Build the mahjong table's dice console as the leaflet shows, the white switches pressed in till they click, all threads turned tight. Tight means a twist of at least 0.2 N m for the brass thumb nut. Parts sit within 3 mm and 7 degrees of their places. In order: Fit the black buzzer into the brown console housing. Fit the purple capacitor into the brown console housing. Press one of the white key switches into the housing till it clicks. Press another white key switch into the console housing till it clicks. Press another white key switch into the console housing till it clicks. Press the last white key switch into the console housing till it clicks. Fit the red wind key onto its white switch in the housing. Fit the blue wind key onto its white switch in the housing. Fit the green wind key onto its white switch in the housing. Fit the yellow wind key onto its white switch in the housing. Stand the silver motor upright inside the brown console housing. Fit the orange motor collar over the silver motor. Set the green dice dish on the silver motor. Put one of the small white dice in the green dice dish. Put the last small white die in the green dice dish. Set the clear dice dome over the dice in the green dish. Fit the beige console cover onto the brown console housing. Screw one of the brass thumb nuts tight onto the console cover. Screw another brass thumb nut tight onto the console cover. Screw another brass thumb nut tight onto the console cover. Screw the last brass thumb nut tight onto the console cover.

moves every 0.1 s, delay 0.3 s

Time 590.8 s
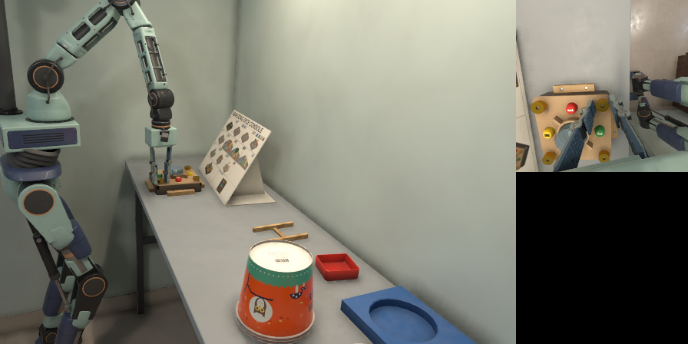C518 R419614587500600500420500441032e381469611

R511465525
R512470531
R514476534
R513481532
R510487525
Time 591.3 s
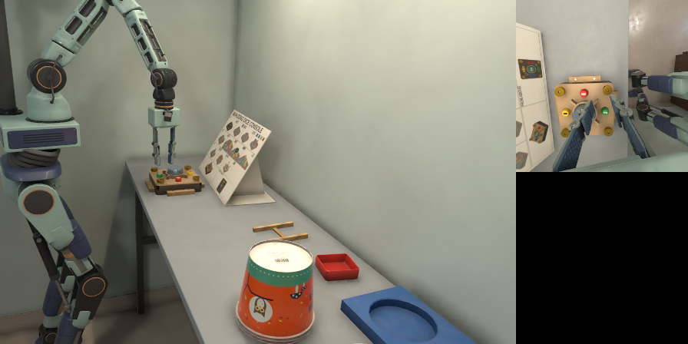C518 R422597595500600500420500441050e367460617

R507492518
R504496509
R502499503501499500500
R500500500
hold
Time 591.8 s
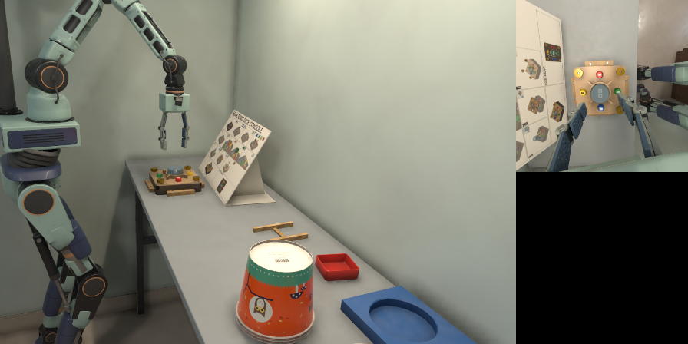C518 R427589609500600499420499441070e363460621

hold
hold
hold
hold
hold
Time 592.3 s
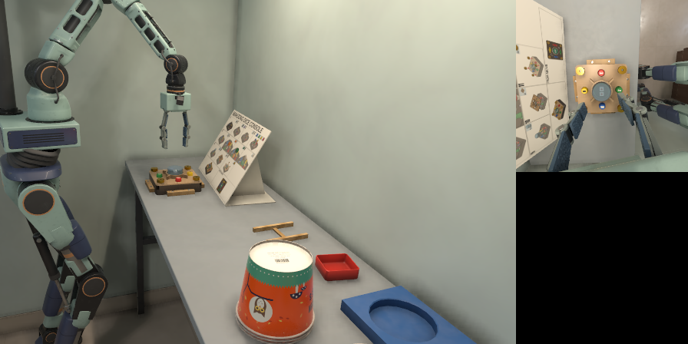C518 R427589609500600500420500440070e363460621

hold
hold
hold
hold
hold
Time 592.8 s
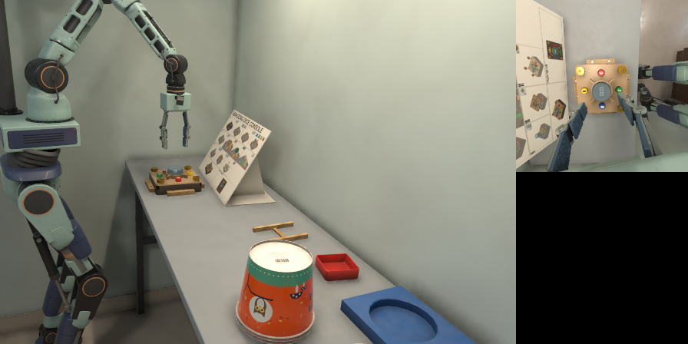C518 R427589609500600500420500440070e363460621

done
